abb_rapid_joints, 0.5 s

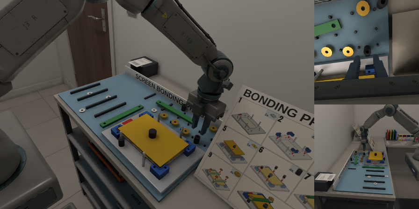R joints 9 47 -25 86 23 52 -36, 586 -246 900, -1 1 -100, -10 -100 0, 28. Torso joints 528. Base. Camera 121 -455 1323, 62 54 -58, 69 -72 7
MoveAbsJ [8.9,46.9,-24.9,86.5,23.0,52.2,-35.6], vmax, fine, tool0;
g_MoveTo 27.6;
Set_torso [528.2];
Set_base [0.0,0.0,0.0];

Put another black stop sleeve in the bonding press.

MoveAbsJ [9.4,48.2,-24.5,85.8,23.5,51.3,-35.7], vmax, fine, tool0;
Set_base [0.1,0.0,0.0];
